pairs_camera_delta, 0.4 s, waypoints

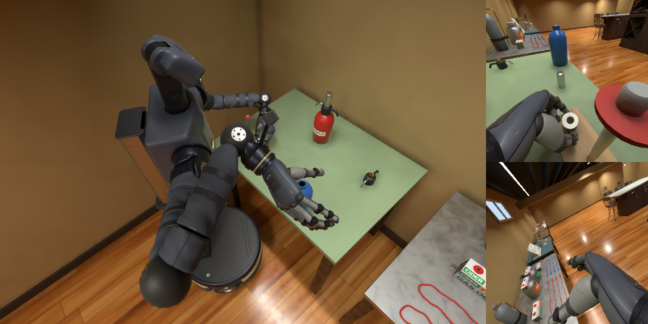R 175 70 588, 91 22 34, 3 79 -62, 96, tips 15 -12 123, 21 106 124, 4 106 125, -13 107 122, -28 104 102. L 88 -111 1474, -36 78 52, -56 -62 54, 22, tips 15 -21 124, 16 -73 125, 6 -44 74, -10 -40 66, -21 -39 60. Base. Camera 1933, -9 -60 -79

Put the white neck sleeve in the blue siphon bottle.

R: position x=+1 y=+0 z=+1 | L: position x=-1 y=+1 z=+1 rotation rx=-0.1 ry=-0.1 rz=+0.0 grip=-9 thumb thumb_x=-1 thumb_y=-6 thumb_z=+0 index index_x=-1 index_y=+6 index_z=+0 middle middle_x=+0 middle_y=+0 middle_z=-1 ring ring_x=+0 ring_y=+0 ring_z=+0 little little_x=+0 little_y=-1 little_z=+1 | base forward=+0 left=+0 turn_left=+0.0
